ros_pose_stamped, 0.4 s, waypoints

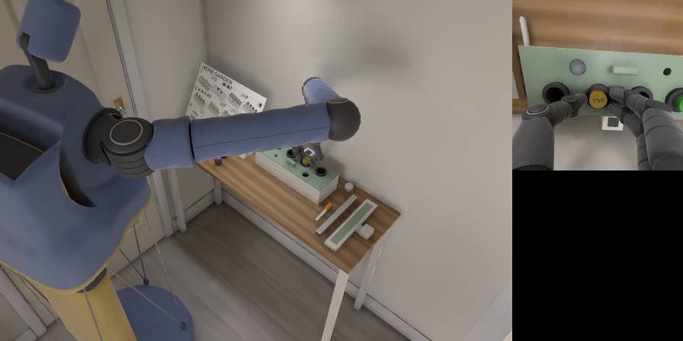R 754 -495 121, 0 1 -100, 27 96 1, 36, tips 0 -29 176, 15 29 178, -15 30 178. Base. Camera -536 -935 1441, 61 32 -72, 47 -88 0
pose: {position: {x: 0.7538, y: -0.4951, z: 0.1213}, orientation: {x: 0.138, y: 0.990, z: 0.004, w: 0.002}}
gripper: {position: 0.0364}
thumb: {thumb_x: 0.0000, thumb_y: -0.0294, thumb_z: 0.1762}
index: {index_x: 0.0152, index_y: 0.0292, index_z: 0.1779}
middle: {middle_x: -0.0152, middle_y: 0.0297, middle_z: 0.1779}
base: {forward: 0.0000, left: 0.0000, turn_left: 0.000}

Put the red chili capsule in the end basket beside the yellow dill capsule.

pose: {position: {x: 0.7535, y: -0.4933, z: 0.1334}, orientation: {x: 0.138, y: 0.990, z: 0.004, w: 0.002}}
gripper: {position: 0.0387}
thumb: {thumb_x: 0.0000, thumb_y: -0.0314, thumb_z: 0.1761}
index: {index_x: 0.0152, index_y: 0.0291, index_z: 0.1779}
middle: {middle_x: -0.0152, middle_y: 0.0293, middle_z: 0.1779}
